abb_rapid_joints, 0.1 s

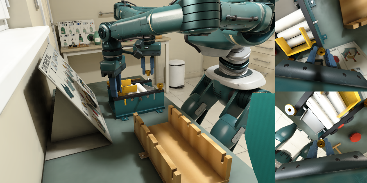R joints 97 22 -96 120 -86 84 -145, 324 -29 122, 0 -1 -100, 89 -46 1, 24. L joints 97 26 -102 90 -84 81 -152, 492 95 105, 0 0 -100, 56 83 0, 29. Torso joints 302. Base. Camera 614 769 384, -26 -88 -38, -95 31 -6
T_ROB_R: MoveAbsJ [97.1,21.7,-96.2,119.8,-86.0,84.3,-144.8], vmax, fine, tool0;
T_ROB_R: g_MoveTo 23.7;
T_ROB_L: MoveAbsJ [97.1,26.1,-102.4,89.5,-83.6,80.7,-151.7], vmax, fine, tool0;
T_ROB_L: g_MoveTo 28.8;
Set_torso [302.0];
Set_base [0.0,0.0,0.0];

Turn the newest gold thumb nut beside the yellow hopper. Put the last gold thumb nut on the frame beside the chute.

T_ROB_R: g_MoveTo 0.3;
T_ROB_L: MoveAbsJ [97.1,26.1,-102.4,89.4,-83.5,80.8,-151.6], vmax, fine, tool0;
T_ROB_L: g_MoveTo 38.4;
Set_base [-0.1,0.0,0.0];
